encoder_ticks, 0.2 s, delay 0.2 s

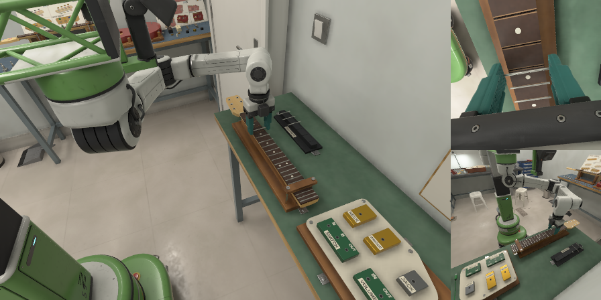R joints -75 80 88 101 -81 -94 62, 746 175 92, 0 0 -100, 100 3 0, 55. Torso joints 419. Base. Camera 464 -490 662, 16 72 -68, 95 -30 -9
1198,2959,3044,3199,1131,975,2756,55,419,0,0,2048

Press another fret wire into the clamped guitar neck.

1196,2951,3051,3199,1140,980,2758,44,419,0,0,2048
